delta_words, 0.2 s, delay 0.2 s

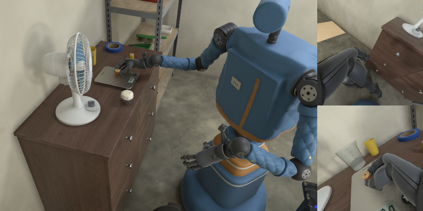R -169 856 1299, -70 43 -57, -62 2 79, 11, tips 16 29 124, 24 57 125, 6 57 124, -13 42 57. L 221 891 764, -24 65 72, 78 -32 54, 96, tips 17 13 122, 29 -106 123, 6 -107 125, -18 -107 121. Camera 1722, 5 64 77, 100 -7 0

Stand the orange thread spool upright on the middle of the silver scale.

R left 1 ccw 1 open 2t500499500i500502500m500502500r500499500 L right 0 tipaway 0
